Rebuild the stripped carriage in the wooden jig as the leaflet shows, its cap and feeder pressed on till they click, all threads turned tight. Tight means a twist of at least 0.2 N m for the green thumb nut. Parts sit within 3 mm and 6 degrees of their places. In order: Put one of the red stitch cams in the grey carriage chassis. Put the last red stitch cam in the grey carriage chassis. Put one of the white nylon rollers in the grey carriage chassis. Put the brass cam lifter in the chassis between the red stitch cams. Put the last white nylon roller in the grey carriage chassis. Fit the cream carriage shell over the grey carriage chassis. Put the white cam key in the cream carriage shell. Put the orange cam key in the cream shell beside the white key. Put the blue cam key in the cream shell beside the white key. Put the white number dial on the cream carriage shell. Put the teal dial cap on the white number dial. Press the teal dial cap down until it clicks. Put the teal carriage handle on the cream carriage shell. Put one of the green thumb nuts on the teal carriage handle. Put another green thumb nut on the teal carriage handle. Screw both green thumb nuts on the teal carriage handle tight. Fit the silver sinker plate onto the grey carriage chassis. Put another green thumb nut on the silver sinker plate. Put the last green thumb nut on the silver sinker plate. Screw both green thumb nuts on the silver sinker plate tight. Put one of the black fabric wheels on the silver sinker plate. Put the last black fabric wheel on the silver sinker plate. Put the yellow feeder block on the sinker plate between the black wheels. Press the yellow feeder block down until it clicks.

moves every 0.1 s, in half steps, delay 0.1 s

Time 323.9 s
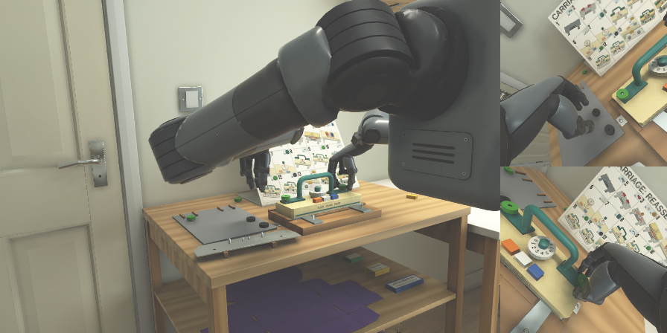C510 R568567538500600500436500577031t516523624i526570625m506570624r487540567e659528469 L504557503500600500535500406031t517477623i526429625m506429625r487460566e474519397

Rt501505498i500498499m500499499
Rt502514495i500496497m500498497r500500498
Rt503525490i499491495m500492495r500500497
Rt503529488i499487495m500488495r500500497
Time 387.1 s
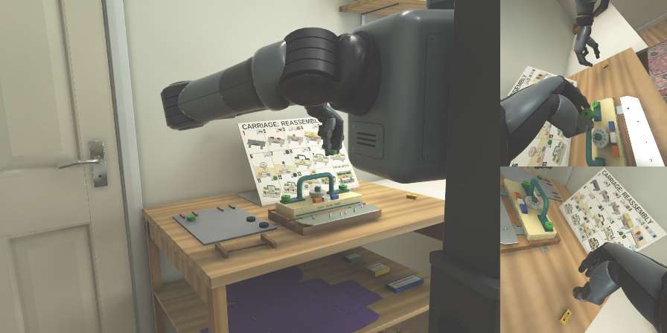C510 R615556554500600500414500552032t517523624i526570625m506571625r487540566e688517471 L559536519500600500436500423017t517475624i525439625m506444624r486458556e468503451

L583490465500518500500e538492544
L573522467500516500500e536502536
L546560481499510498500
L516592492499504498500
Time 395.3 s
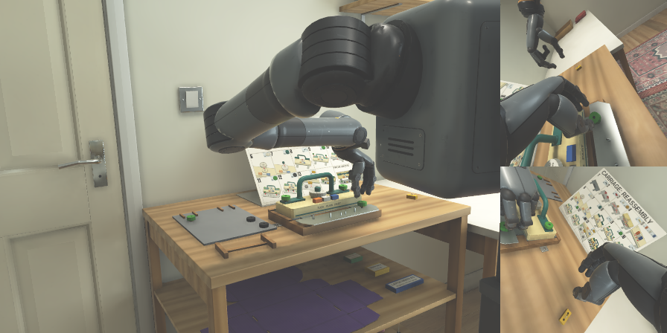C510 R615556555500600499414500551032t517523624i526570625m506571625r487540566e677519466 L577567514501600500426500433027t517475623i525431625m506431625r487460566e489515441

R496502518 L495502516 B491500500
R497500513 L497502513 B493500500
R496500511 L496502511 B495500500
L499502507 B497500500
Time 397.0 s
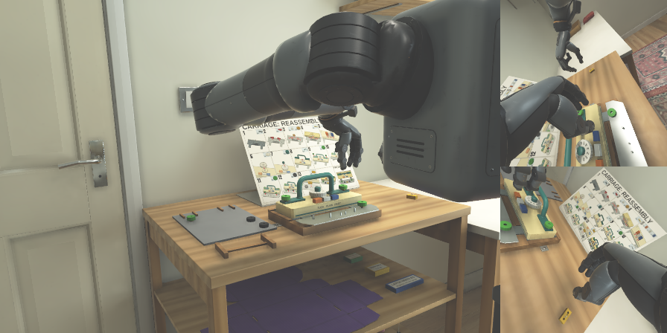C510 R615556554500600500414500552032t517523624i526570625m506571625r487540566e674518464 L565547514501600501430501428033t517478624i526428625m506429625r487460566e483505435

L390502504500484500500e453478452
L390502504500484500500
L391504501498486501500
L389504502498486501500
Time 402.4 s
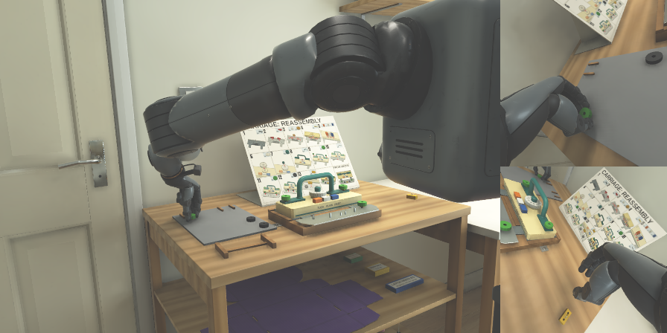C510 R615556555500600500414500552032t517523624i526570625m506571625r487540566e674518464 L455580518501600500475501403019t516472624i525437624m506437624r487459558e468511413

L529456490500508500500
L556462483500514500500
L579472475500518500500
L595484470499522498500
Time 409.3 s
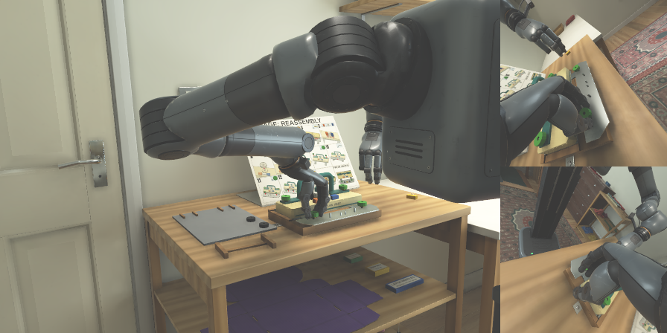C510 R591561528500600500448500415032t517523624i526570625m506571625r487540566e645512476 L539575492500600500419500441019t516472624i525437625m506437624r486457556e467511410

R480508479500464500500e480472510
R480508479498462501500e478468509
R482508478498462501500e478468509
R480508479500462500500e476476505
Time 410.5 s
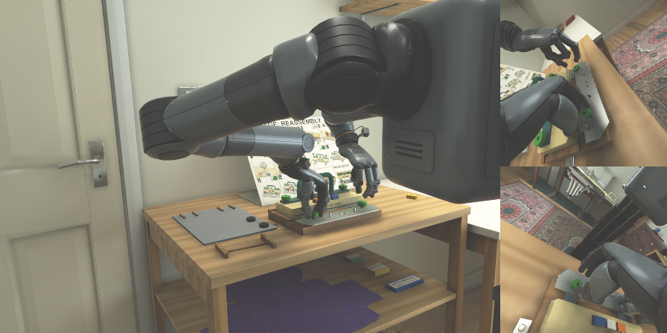C510 R578567513500600500530500405032t517523624i526570625m506571625r487540566e630500479 L539575492500600500419500441019t516472624i525437625m506437624r486457556e467512410

R499512498500498500500
hold
hold
R499510503
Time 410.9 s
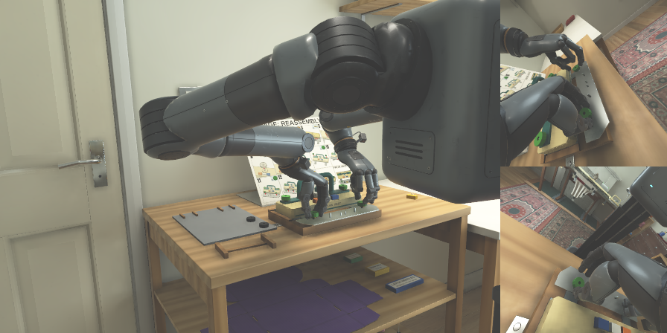C510 R577571512500600500535500406032t517523624i526570625m506571625r487540566e628502479 L539575492500600500419500441019t516472624i525437625m506437624r486457556e467512410

R496518502
R496520502
R498516501
R500510500
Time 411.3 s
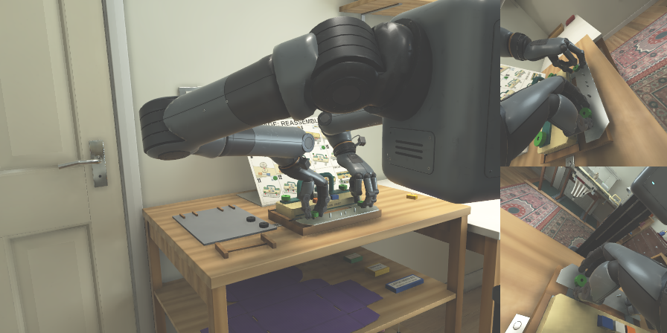C510 R576574513500600500534500406032t517523624i526570625m506571625r487540566e627503478 L539575492500600500419500441019t516472624i525437625m506437624r486457556e467512410

R500506500
hold
hold
Rt500503500i500496500m500497500
Rt500505500i499494500m500495500
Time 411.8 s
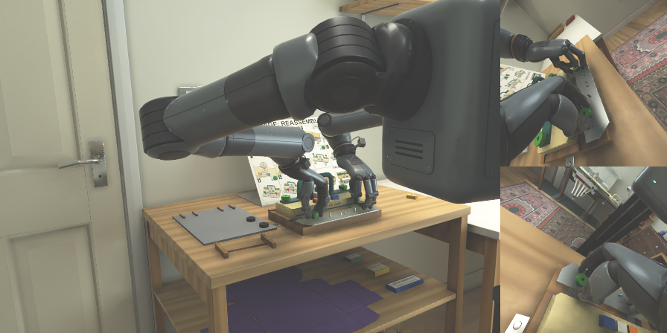C510 R576575512500600500535500406031t517523624i526570625m506571625r487540566e626504478 L539575492500600500420500441019t516472624i525437625m506437624r486457556e467512410

Rt500505500i499494500m500495500
Rt500505500i499494500m500495500
Rt500499500m500495500
Ri500499500m500495500
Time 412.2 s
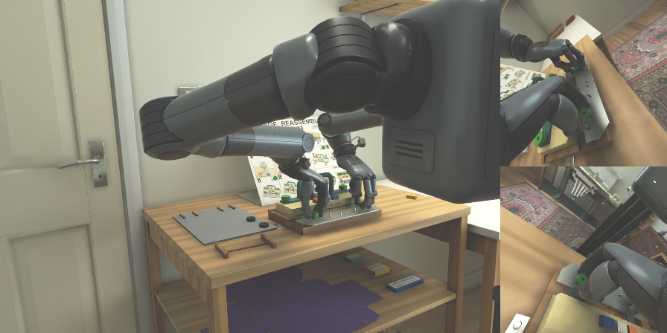C510 R576575513500600500535500406021t517527624i525564625m506564625r487540566e626504478 L539575492500600500419500441019t516472624i525437625m506437624r486457556e467512410

Ri500499499m500494500
Rt501506499i500495499m500499499
Rt501510498i499493498m500497498r500500498
Rt501513497i499492498m500496497r500500497
Rt501508498i499494498m500497498r500500497
Rr500500497
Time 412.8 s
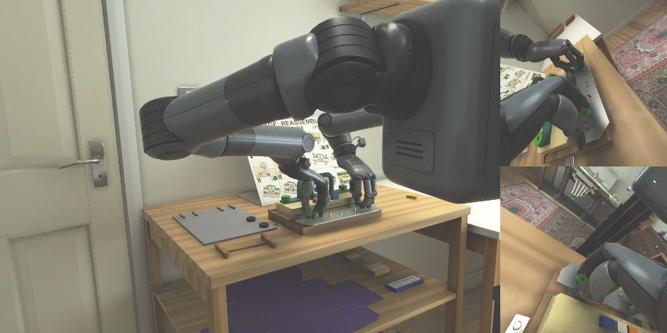C510 R576575512500600500535500406019t516527623i525563625m506562625r487540565e626504478 L539575492500600500419500441019t516472624i525437625m506437624r486457556e467512410

Rr500500497
Rr500500497
hold
Rt501510498i499493498m500496499r500501498 Lt502485496i500506499m500504499
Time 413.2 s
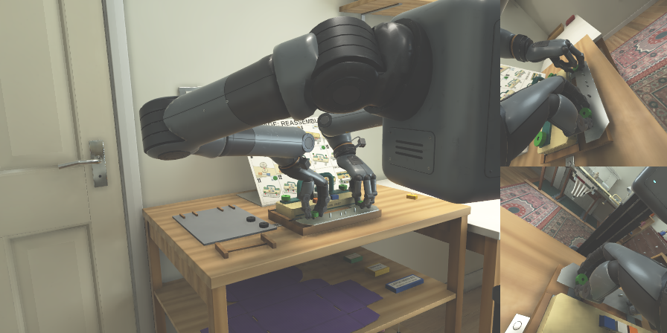C510 R576575512500600500535500406019t516527623i525563625m506562624r487540561e626504478 L539575492500600500419500441019t516472624i525437625m506437624r486457556e467512410

R501502502t502515496i499490497m500493497r500501498 L500502500500502500500t503478493i499510498m500508498r500501501
R501502502500508500500t502517495i499489496m500492497r500501498 L498504501500508500500t503476492i499511497m500509497
R501502502500540500500i499489497r500501498 L496504502500538500500t503476492i499512496m500510496
R501502502500572500500t502516496e547496505 L496504502499570503500t503478493i499511497m500509497r500499500
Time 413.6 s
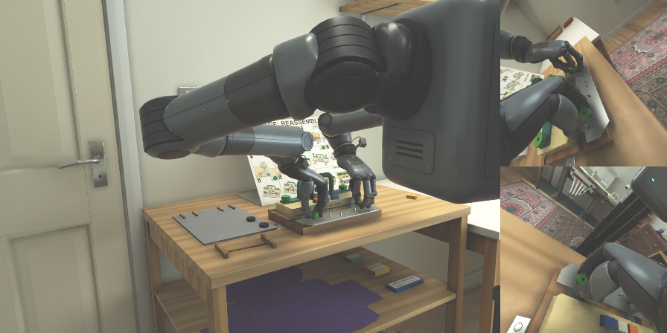C510 R576575512500600500529500404018t516528623i525562625m506562624r487542558e626504478 L539575492500600500416500446017t517471623i525437625m506437625r487458557e467511410

R501502502500590500500m500494498r500501499 L498504501499590503500t502481494
R503502501500600500500t503518495i499489496m500493497e595494501 L498504501498600501500t501482494m500508497
R502504499501606502500i499488496m500492497 L498504501498604501500t501483495i499511496m500507497
R502504499501608502500t503519495e616492486 L498504501499606503500t500485496i499509497
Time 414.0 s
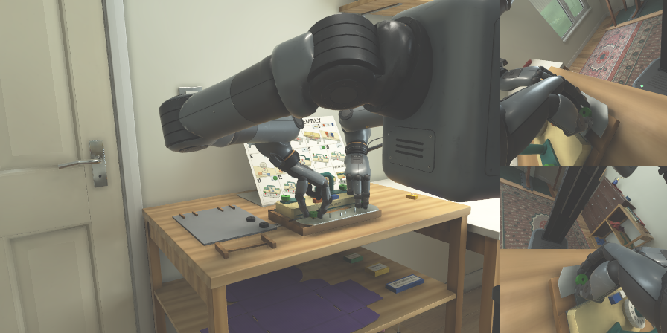C510 R576575512501600501462501408018t516528623i525562625m506562624r486543557e640504479 L539574492501600500401501511017t518471623i525436626m506437625r486457557e473510421

R502504499501608502500t503518495 L498504501499606503500t500486496m500506498
R502504499501608502500e600472476 L496504502497606504500
R502504499499600503500t503517495m500493497 L496502502497580504500
R503504501499586503500t503516496i499489497e558452482 L496502502499538503500
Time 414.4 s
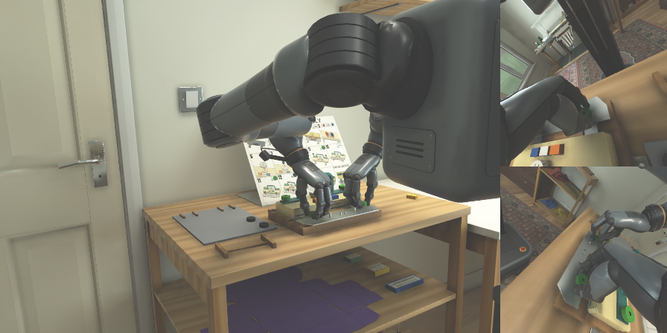C510 R576575512501600501407501463017t516528623i525562625m506562624r486543557e663502475 L539574492501600500436501577017t517471623i525437625m506437625r486457557e487511436

R502504499500576500500t503515496i499490497m500494498
R501504497500552500500t502514496
R501504497501522502500
Rt502513497 L498504501
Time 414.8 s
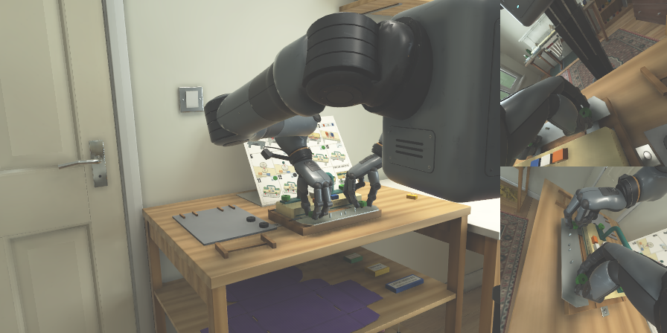C510 R576575512500600500400500508018t516528623i525563625m506562625r486543557e671494472 L539574493501600500443501582017t517471623i525437625m506437625r486457557e491511439

Rm500494498
Rt502511497i499491497m500495498 Lt501487497i500508498m500506498
R502502499500502500500t501505499i500496499m500498499 Lt500494499i500503499m500503499
Rt500500499i500501500m500501500 L498502501501502502500t500501500i500499500m500499500
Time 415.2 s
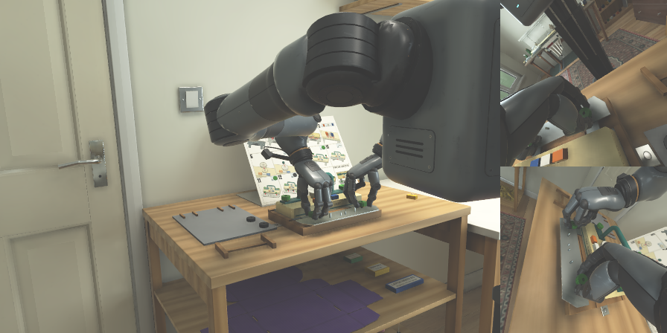C510 R576575512500600500400500509018t516528624i525563625m506562625r486543557e672493472 L539574493501600500443501582018t517471623i525437625m506437625r486457557e491511439

R503502501499482498500t500499500i500501500 L500502500501482502500i500499500
R503502501499452498500t500498500i500501500m500501500 L499504498500452500500t500502500i500499500m500499500
R500504500500432500500t500497500i500501499m500501499 L499504498501432497500t500502500i500498500m500498500
R499504498500416500500i500501499m500502499 L500502500501418497500t500502500i500498500m500498500e442498447
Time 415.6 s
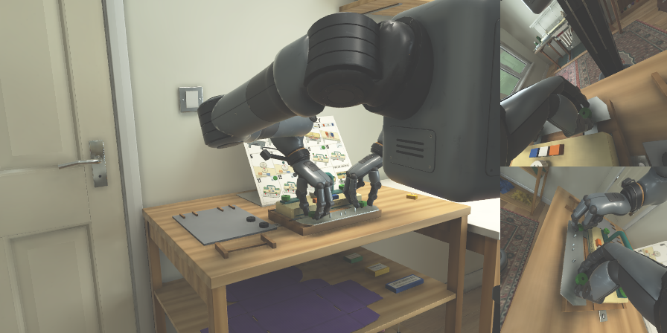C510 R576575513500600500401500487023t516526623i525566626m506565625r486543557e670495472 L539575492500600500426500567022t517474624i525434625m506435626r486457557e488511436

R500502500499402498500t501500500m500502500 L500502500502402499500t500501500m500498500
R500500500499394498500t500501500m500502500 L502502499501394497500t500499500i500498500m500498500r500501501
R498500501498392501500m500501500 L502502499501392497500r500501502e441486423
R498500501500396500500 L500500500501396497500i500500499m500500499r500501505
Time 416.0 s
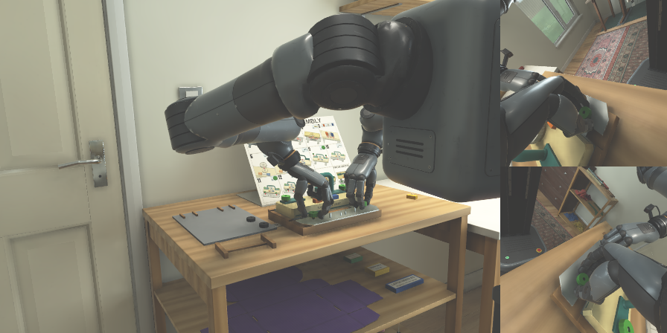C510 R577575513500600500435500424025t516526623i525567625m506567625r486543557e656503477 L539575493499600500400499501025t517474624i525432625m506432626r486457557e475512423

R498500501501402497500i500501500r500499504 L504500498503402496500r500501505
R501502502501404497500t501500500r500498506e405492503 L507502496503406496500r500501505e481538436
R499502503501404497500r500499505 L507500496503406496500r500501503e500574437
R499500503501414497500i500496500m500496500r500499507 L505500497504414498500t500496500i500503500m500504500r500501504
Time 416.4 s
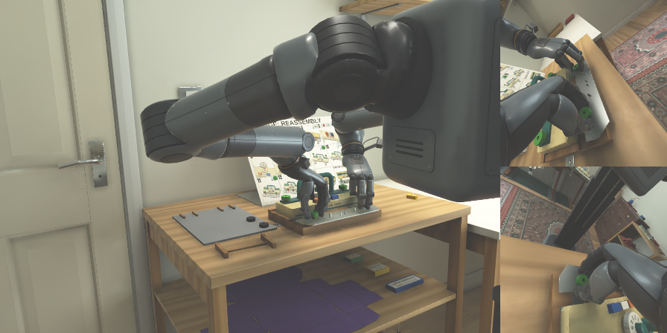C510 R577575513499600499503499400026t516526623i525568625m506567624r487541561e634504479 L539575492500600499425499434024t517474624i525432624m506433625r487459564e467513409

R499500503504446498500i499495500m500495500r500499505 L504500500504446498500t500499500i500504500m500505500
R502502504504488498500i499495500m500495500 L504502503502488499500i500504500m500505500
R504504503502540499500t500505499i500498499m500499499 L501504502501540502500t500498499i500499500m500501499
R502504504502578499500t501517496i500494498m500495497r500500498e553496507 L498504501499578503500t502484496i500504499m500505498r500500498
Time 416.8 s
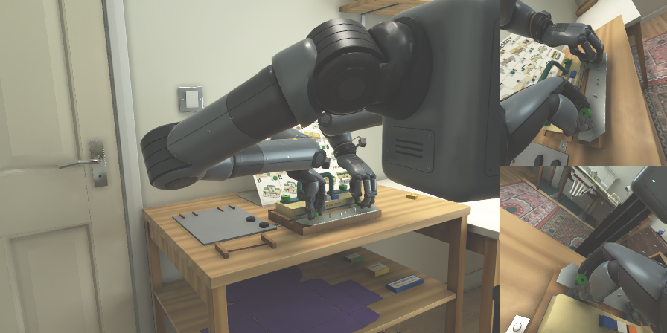C510 R576575512500600500529500404022t517525623i525564625m506563625r487540567e626504478 L539575492500600500445500416021t516473624i525436624m506436625r487460567e469522403

R501504502502594499500t503528491i499489496m500490495r500500497 L498502501499592503500t503474491i499510496m500510495r500500497
R500502500500596500500t504528489i499487495m500487494r500500497 L498502501500594500500t503470488i499515495m500513494r500500497e512472550
R500502500501600502500t504528489i499485495m500486494r500500497 L501500502500598500500m500513494r500500497
R500502500501606502500r500500497e612488486 L501500502498604501500t502472489r500500497
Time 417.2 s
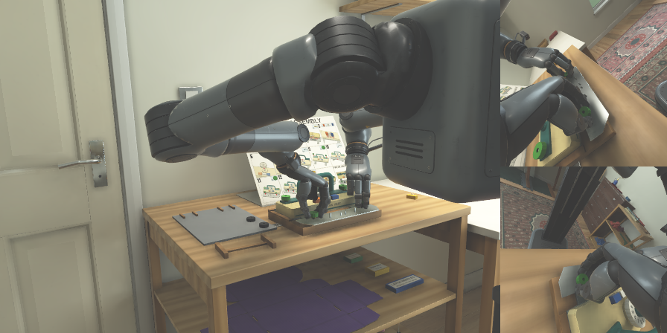C510 R576575513501600500462500407017t516530623i525563624m506563624r487540564e640504479 L539575492499600500405500469016t518469623i525436624m506437624r487460564e469513412

R500502500501610502500r500500497 L503500501498608501500i499515495r500500497
R500502500501610502500t504527490i499486495r500500497e604472474 L503500501498610501500t503473489m500513495r500500497
R500502500501600502500t504525491r500500497 L502500499498602501500t503474490i499513496m500512495
R501502502501586502500t504523492i499487496m500487495e558452482 L502500499498588501500t503475491i499512496m500511496r500499497
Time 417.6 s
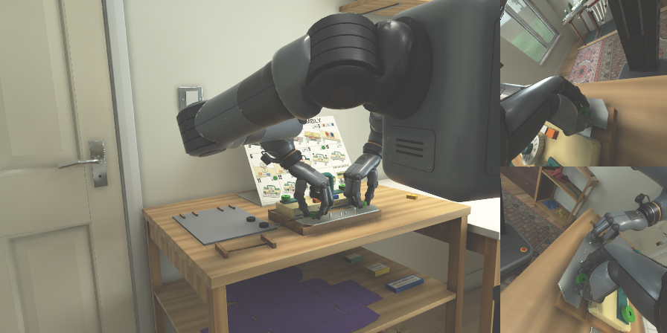C510 R576575512501600500408501462016t516530623i525563624m506563624r487540560e662501475 L539575492500600501411500546016t517469623i525436624m506437624r487460560e480514427

R501502502501578502500t504521493i499488496m500489495r500501498 L500500500498576501500t502477492i499511497m500510496
R501502502501556502500t501510497i500494498m500495498r500501500e526460489 L500500500499556503500t501489497i500505498m500505498r500500499
R500500500501526502500t499500500i500499500m500501500r500500501 L500500500499528503500t501500500i500500499m500501500r500501502
R500502500501490502500t499499500i500501500 L500500500498490501500t501501500i500499500m500499500
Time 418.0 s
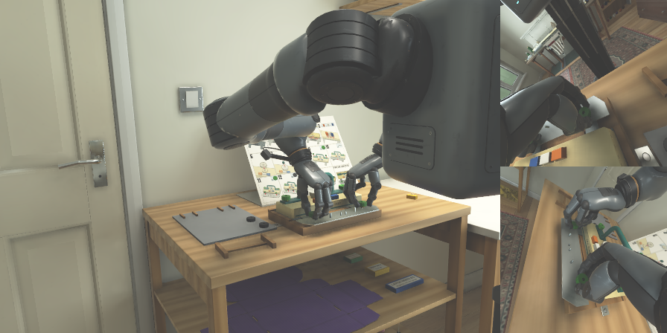C510 R576574512500600499400500509018t517529623i525564624m506563624r487541558e671493472 L539575493501600500443500582018t516470623i525436624m506436624r487459558e490512438

R500504500500456500500t500499500i500501500m500501500 L499500498500454500500t500501499i500499500
R500504500500434500500t500499500i500501500m500501500 L499502498500434500500t500501499i500498500m500498499
R499502498500418500500 L500502500502420499500
R499502498500404500500i500500499 L502502499502404499500i500499500
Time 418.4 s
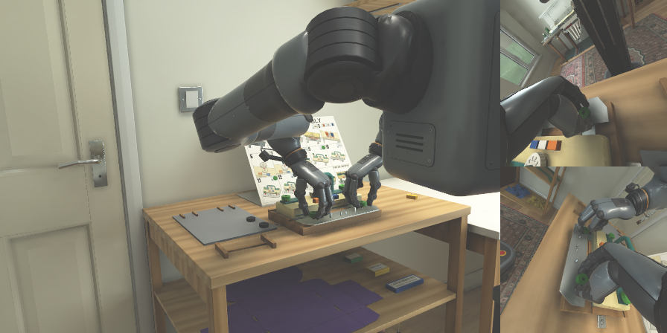C510 R576575513500600500403500474022t516527623i525566625m506565624r487540559e668496473 L539575492500600500418500557022t516473623i525433624m506433624r487460560e486513433

R500500500500394500500m500500499 L502502499501394497500t500501501i500500501m500499501r500500507e428496424
R498500501499392498500e396516526 L500502500501392497500t501498500m500500501
R498500501499394498500 L499502498501394497500t500501501
R498498501499398498500 L501500497503398496500e462500430
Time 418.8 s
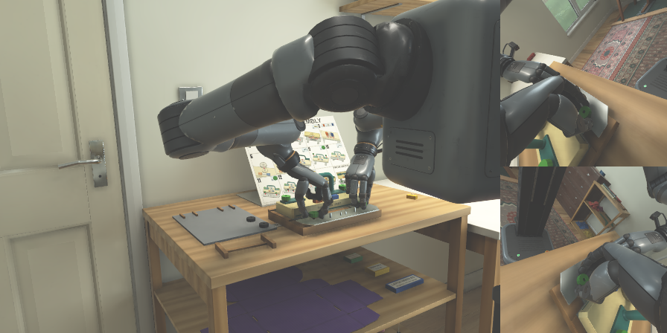C510 R577575513499600500449500414023t516527623i525566624m506566623r487540559e651503478 L539575493499600499401498483023t517472623i525432625m506433625r487460566e473513419

R500502500501400497500 L507502496503402496500e485544431
R499502503501402497500t499501499 L508500498504404498500e506576436
R497502504501412497500t500499500i500499501m500499501r500500508 L504500500504414498500t500495500i500505500m500504500
R496502502502446499500i500498501m500497501 L503500501504446498500t500494500i499506500m500505500
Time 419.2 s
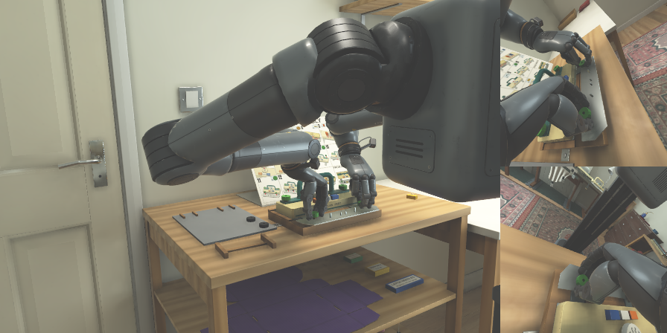C510 R577575513499600499512499401024t517526623i525566624m506566623r487540559e630504479 L539575492499600499431499427024t516474624i525433625m506433625r487460566e469521405

R498502501504478498500i500497501 L503502501502476499500t501497499i500502499m500501499
Rt500503500i500499500m500501500 Lt502486496i500506498m500506497r500500498
Rt501515497i499493498m500495498r500500498 Lt503476492i499510496m500510495r500500497
Rt503526492i499488495m500489495r500500497 Lt504473490i499512496m500511495r500500497
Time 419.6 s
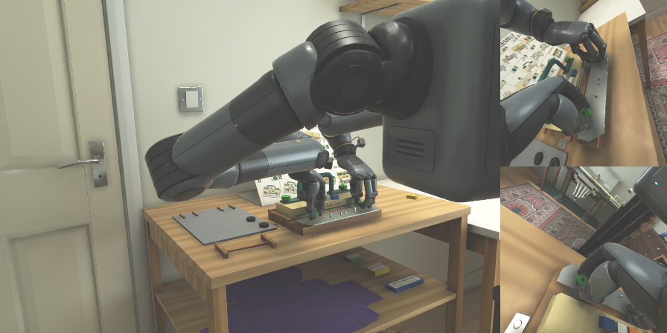C510 R576575513500600500536500407021t516526623i525564625m506564624r487540567e626504478 L539575492500600500453500412018t516471624i525437624m506436624r487460565e471527402

R500502500500500500500t504530488i499485494m500487494r500500497 Lt504473490i499512496m500511496r500500497
R500500500500512500500t504529489i499486495r500500497 L501500502501512502500r500500497
R500500500500548500500i499485495m500487495r500500497e527492504 L500502500501550502500t503475490r500500497
R502502499500582500500r500500497 L498502501500582500500t503476491i499511496r500500497
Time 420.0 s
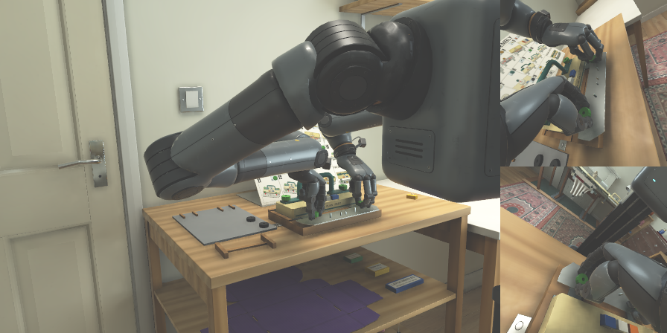C510 R576575513500600500529500404017t516529623i525563624m506562623r487540563e626504478 L539575492500600500445500416017t517470623i525437624m506437624r487460561e471526402

R502502499500598500500t503527490i499486495m500488495r500500497 L496502502498596501500e496450549
R502502499501600502500t503524492i499488496m500490496e599496501 L496502502499598503500t502478493i499510497m500509496r500499497
R502502499501602502500t503522492i499489496m500491496r500501497 L499502503500602500500
R500502500500606500500t503521493i499490497e608482488 L499502503500608500500t502479493
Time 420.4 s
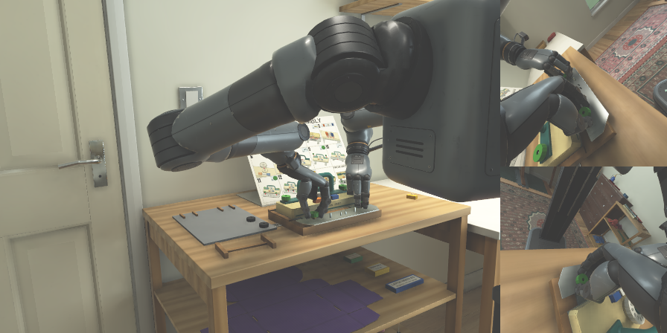C510 R576575513500600501459501409017t516529623i525562624m506562624r487541559e641504479 L539575492499600500404499472017t517470623i525436624m506436624r487459558e470517411

R500502500498608501500t503520494m500491496 L498502501498610501500r500499499
R500502500501608502500m500492497r500501499 L498502501496610502500
R502502499501598502500t503519494i499490497e583462474 L501500502498598501500
R502502499501584502500r500501499e555446481 L500500500498584501500
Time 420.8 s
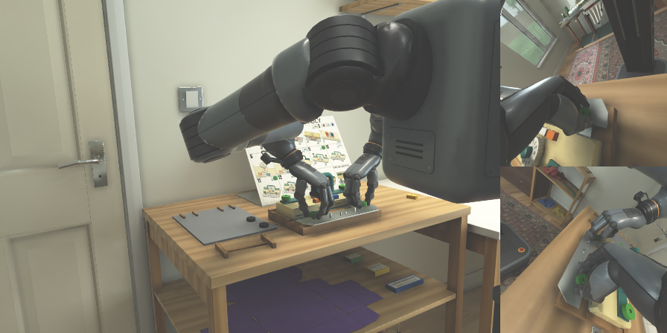C510 R576575513501600500406501466017t516529623i525563624m506562624r487542557e663500475 L539575492500600500413500549017t517470623i525436624m506436624r487458557e481516428

R501502502503572501500t502516495i499491497m500493497 L500500500498574501500t501482494i499509497m500508497r500499500
R500502500503548501500t501507499i500496499m500497499e521458494 L500500500499552503500t500492498i500504499m500504499
R499500498501520502500t499500500i500501500m500501500r500499501 Lt501500500i500499500m500500499r500501500
R500502500500482500500t500499500m500501500e498508501 L500500500500482500500t501501500m500499500r500501500
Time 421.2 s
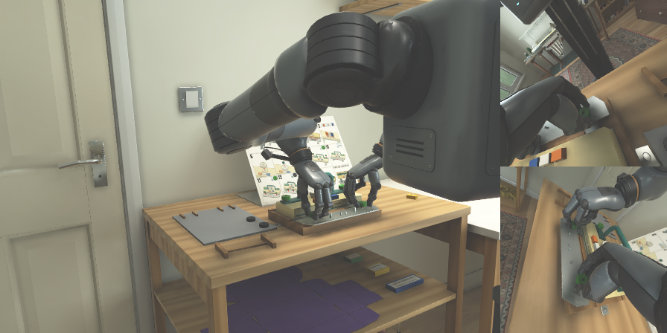C510 R576575512500600500400500509019t516529623i525564625m506563624r486543556e671491472 L539575492500600500443500582018t517471624i525436624m506436624r486457556e491514437

R501504502500448500500t500499500i500501500m500501500 L500502500500448500500t500501500i500498500m500498500
R502504499500430500500t500498500i500501500m500502500 L499504498500430500500i500498500
R501502497500414500500 L499504498501416497500m500499500e442500444
R499502498498400501500 L500504500501402497500i500499500
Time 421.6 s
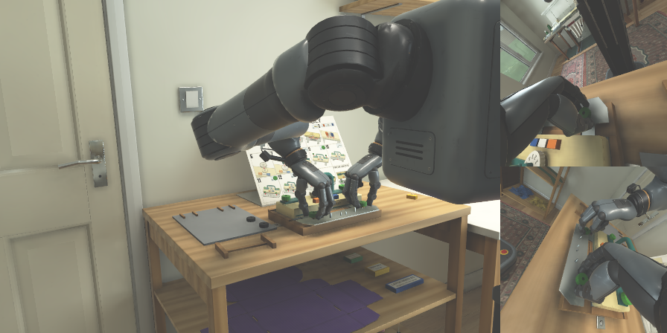C510 R577575513501600501404501471023t516527623i525567625m506566624r487542557e668496474 L539575492499600500416500554023t517473624i525433625m506434624r487458557e485516432

R499502498497394499500 L500502500501394497500i500501500
R499502498499392498500e395514522 L499502498502392499500t500501500i500501500r500500501
R498500501499394498500 L499502498504394498500m500501500r500500502
R498500501499396498500t500501500i500501500r500499504 L504502498503396496500e470516428
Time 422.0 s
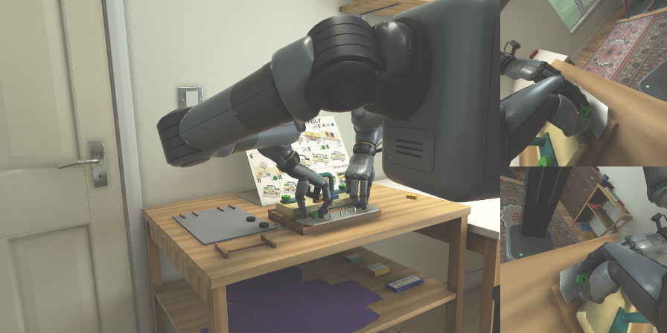C510 R577575513499600500453500412024t516526623i525566625m506566624r487542557e649502478 L539575492498600499402498479023t517473624i525433625m506433624r487458557e473516417

R498502501501398497500t501501500m500501500r500499505 L506502499503400496500e489542434
R499502503501400497500r500499505 L504502500504402498500
R499502503501422497500i499494500m500495500r500500506 L504500500504422498500t500495500i500505500m500504500r500502508
R498502501501458497500m500495500r500500505 L504500500502458499500
